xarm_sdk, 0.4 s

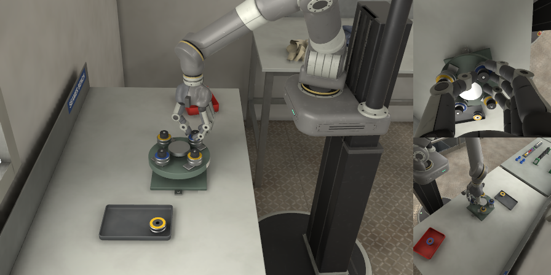R 485 81 138, -2 1 -100, -94 34 3, 26, tips 0 -22 175, 30 14 176, 0 27 180, -30 13 175. Camera 547 1301 949, -7 -82 -57, -100 7 2
arm.set_servo_cartesian([485.2, 81.5, 138.3, 178.6, 0.2, -110.2])
arm.set_gripper_position(142)
arm.move_thumb(0.0, -21.7, 175.4)
arm.move_index(30.3, 13.6, 175.7)
arm.move_middle(0.0, 27.1, 179.7)
arm.move_ring(-30.3, 13.1, 175.4)

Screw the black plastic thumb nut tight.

arm.set_servo_cartesian([483.1, 83.3, 138.0, 180.1, 0.0, -61.6])
arm.set_gripper_position(228)
arm.move_thumb(0.0, -34.0, 175.2)
arm.move_index(30.3, 28.2, 177.9)
arm.move_middle(0.0, 30.3, 178.2)
arm.move_ring(-30.3, 27.6, 177.7)
